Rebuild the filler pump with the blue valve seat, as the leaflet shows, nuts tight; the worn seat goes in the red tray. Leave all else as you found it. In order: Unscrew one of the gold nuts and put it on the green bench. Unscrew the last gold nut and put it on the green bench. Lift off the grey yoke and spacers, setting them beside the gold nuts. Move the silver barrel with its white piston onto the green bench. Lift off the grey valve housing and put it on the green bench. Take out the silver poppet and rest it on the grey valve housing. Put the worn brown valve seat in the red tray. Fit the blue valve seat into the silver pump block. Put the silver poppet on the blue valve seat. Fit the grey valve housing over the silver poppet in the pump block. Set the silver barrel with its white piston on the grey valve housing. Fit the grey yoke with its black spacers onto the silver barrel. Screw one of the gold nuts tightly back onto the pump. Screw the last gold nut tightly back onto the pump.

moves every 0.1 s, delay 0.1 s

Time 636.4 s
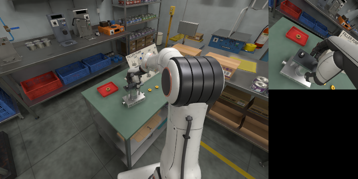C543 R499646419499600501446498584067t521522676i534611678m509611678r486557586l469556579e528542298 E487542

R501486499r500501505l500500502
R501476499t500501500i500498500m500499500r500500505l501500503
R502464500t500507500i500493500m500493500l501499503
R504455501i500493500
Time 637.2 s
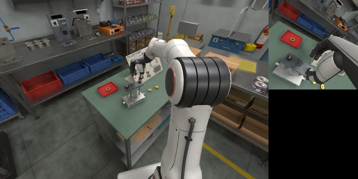C543 R510630426499600501446498584053t522528677i534603678m509603678r486557594l470555585e531542300 E487542

R536526525t500504500m500496500
R536527524501501500500t499500500m500499500l501500500
R536527524t500504499i500498499m500497499r500500498l501500498
R536526524t500502500i500500499m500499500r501500500l501500500
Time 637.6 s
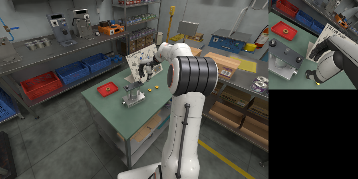C543 R524640436499600501446498584047t521531677i534599678m509600678r485557594l470555585e535548310 E487542

R536526524t500503500i500499500m500499500r500500499l500500499
R537527525t500500501i500502500m500502500r500500501l500500501
R536527525m500501500
R536527524i500501500
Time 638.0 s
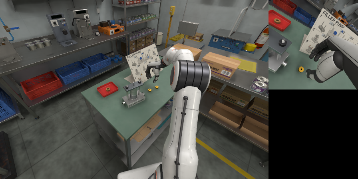C543 R539652447499600501446499584044t522534677i534599678m509599678r486557594l470555584e541557322 E487542

R533529522
R530531521
R522531515
R510528507
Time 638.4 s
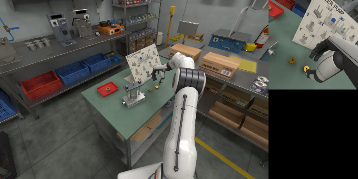C543 R553666456498600501446499584045t521533677i534599678m509600678r486557594l470555585e549571334 E487542

R502517501
R500506499
hold
hold
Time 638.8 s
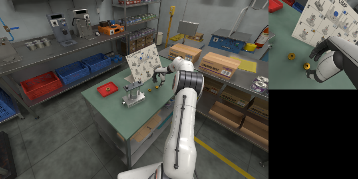C543 R555672457499600501446498584045t521534677i534599678m509600678r486557594l470555585e551576337 E487542

R497508501
R496517503
R497523502
R499520501
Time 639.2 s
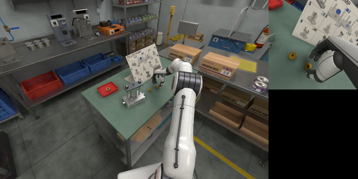C543 R554677458499600501446498584045t521534677i534599678m509600678r486557594l470555585e551578338 E487542

R500514499501501500500
R500507499
R500502499
hold
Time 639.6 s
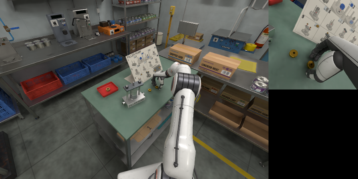C543 R554683459499600502447498585045t522533677i534599678m509599678r486557594l470555585e551581340 E487542

Rt500504499i500498500m500497500
Rt500506499i500496500m500495500
Rt500506500i500496500m500495500
Ri500496500m500495500
Rt500504500i500496500m500495500
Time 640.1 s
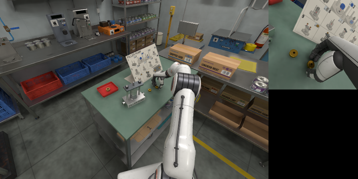C543 R554683459499600502447498585036t522538677i534595678m509594678r486557594l470555585e551581340 E487542

Rt499505500i500496500m500495500
Rt499506500i500496500m500495500
Ri500496500m500495500
Rt500506499i500496500m500495500
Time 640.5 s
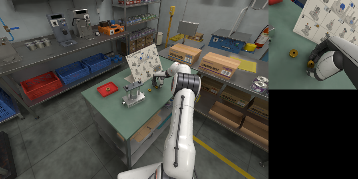C543 R554683459499600502447498585028t521541677i534591678m509589678r486557594l470555585e551581340 E487542

Rt500501499i500495500m500501500
Rt500506499i500499500m500498499r500500499
Rt501511497i499498499m500496498r500500497l501500497
Rt501516496i499496498m500493497r500500496l501501496
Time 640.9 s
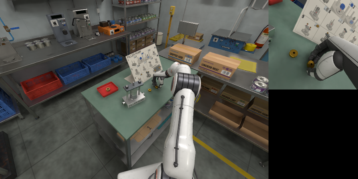C543 R554683459499600502447498585026t521541677i534588678m509588678r486557594l470555585e551581340 E487542

Ri499495498r500500496
Rr500500496l501501496
Rr500500496
Rr500501496l501501497
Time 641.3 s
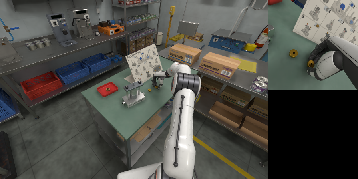C543 R554683459499600502447498585024t522543677i534589678m509587678r486557589l470557580e551581340 E487542

Rr500501496l500501497
hold
R499499499r500501496l500501497
R499496499
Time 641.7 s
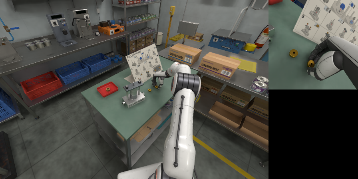C543 R554683459499600502447498585024t521543677i534589678m509587678r486558584l470558576e551581340 E487542

R499490499r500501497l500501497
R499479499r499501497
R500468499
R500457499r499502499
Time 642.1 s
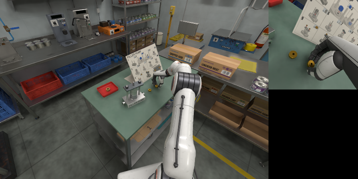C543 R554677458499600502447498585024t521543677i534589678m509587678r486559580l469559573e550577338 E487542

R499450498
R496447496
R491448493
R482452486
